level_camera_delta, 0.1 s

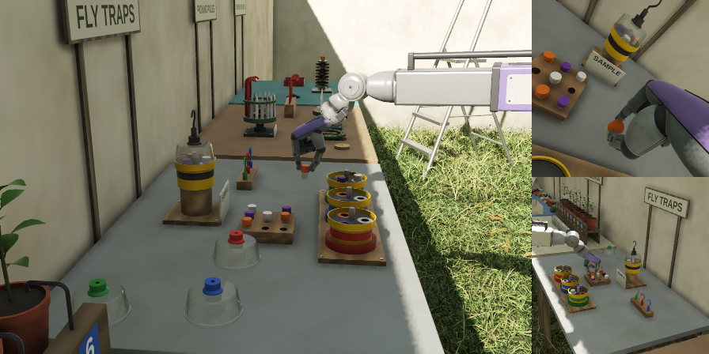R 100 392 1325, 0 100 0, -96 0 27, 1, tips 15 32 122, 16 63 122, 7 32 73, -8 28 66, -17 30 58. Base. Camera 521, 0 30 95, 100 0 0

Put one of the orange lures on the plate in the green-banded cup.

R545496542500461500499t502515495i502486496m500500499r500500498l500500500 B500500500
